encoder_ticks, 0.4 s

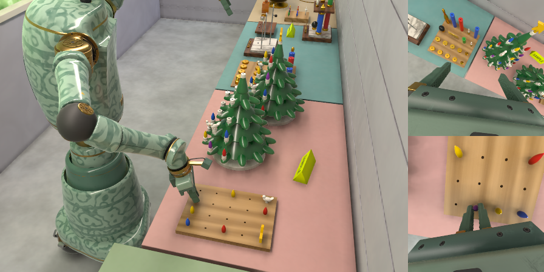R joints 93 82 -121 110 73 -46 52, 422 -442 36, 32 2 -95, 3 -100 -1, 12. L joints 133 50 -108 95 118 -87 67, 599 278 404, 50 -4 -87, -6 -100 1, 110. Torso joints 288. Base. Camera 399 -1304 901, 5 81 -59, 100 -6 -1
3107,2982,668,3295,2875,1521,2644,12,3561,2615,818,3133,3390,1059,2812,110,288,0,0,2048

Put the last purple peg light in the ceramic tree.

3170,3024,728,3346,3021,1405,2497,6,3561,2614,818,3132,3390,1060,2811,110,288,0,0,2048
